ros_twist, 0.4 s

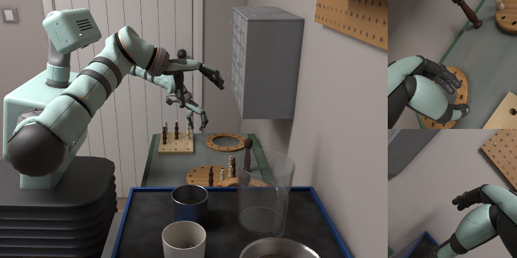R 496 -234 444, 43 8 -90, 88 17 43, 81, tips 13 -10 103, 18 89 104, 3 90 105. L 488 351 116, 0 0 -100, -97 23 0, 24, tips 12 -21 104, 20 -58 105, 6 -58 105. Base. Camera 484 -1071 710, -1 92 -39, 100 1 0

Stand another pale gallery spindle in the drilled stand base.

right_twist: {linear: {x: 0.000, y: 0.000, z: 0.000}, angular: {x: 0.00, y: 0.00, z: 0.00}}
right_gripper: {position: 0.081}
right_thumb: {thumb_x: 0.000, thumb_y: 0.000, thumb_z: 0.000}
right_index: {index_x: 0.000, index_y: 0.000, index_z: 0.000}
right_middle: {middle_x: 0.000, middle_y: 0.000, middle_z: 0.000}
left_twist: {linear: {x: -0.083, y: 0.160, z: -0.047}, angular: {x: -0.01, y: 0.01, z: -0.04}}
left_gripper: {position: 0.024}
left_thumb: {thumb_x: 0.000, thumb_y: 0.000, thumb_z: 0.000}
left_index: {index_x: 0.000, index_y: 0.000, index_z: 0.000}
left_middle: {middle_x: 0.000, middle_y: 0.000, middle_z: 0.000}
cmd_vel: {linear: {x: 0.000, y: 0.000}, angular: {z: 0.000}}
